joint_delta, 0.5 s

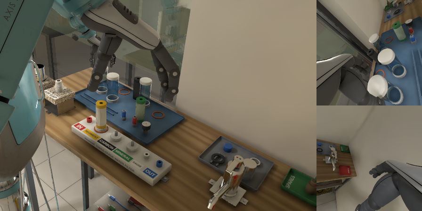R joints 98 55 -43 110 79 -115 45, 418 -302 544, 0 0 -100, 100 -1 0, 96, tips 15 -12 123, 21 106 124, 4 106 125. L joints 52 113 -94 102 142 -13 -54, 258 593 161, 0 0 -100, -100 0 0, 74, tips 15 -2 125, 24 -91 125, 7 -91 126. Torso joints 449. Base. Camera 425 -706 771, 8 84 -53, 99 -3 10

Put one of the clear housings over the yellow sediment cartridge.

L554468431474514516466483t500493500i500510500m500510500 B500500500
